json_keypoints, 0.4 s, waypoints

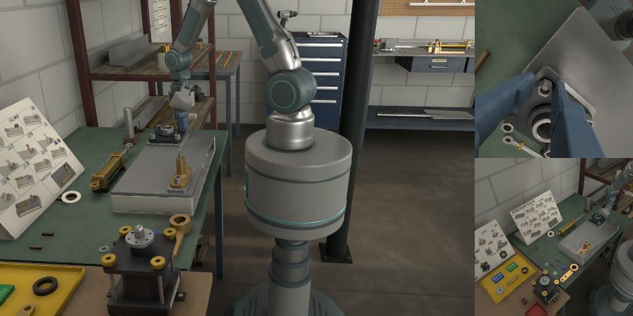R 424 -189 935, -1 0 -100, -46 89 0, 28. Base. Camera 69 1198 1441, 10 -91 -41, -99 -11 0
{"arm": {"points": [425.1, -188.8, 1055.3, 435.2, -210.2, 935.3, 413.0, -167.7, 935.4]}, "base": [0.0, 0.0, 0.000]}

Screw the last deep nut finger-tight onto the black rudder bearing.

{"arm": {"points": [418.5, -198.7, 1050.4, 441.2, -201.7, 930.2, 393.9, -194.6, 930.7]}, "base": [0.0, 0.1, 0.000]}
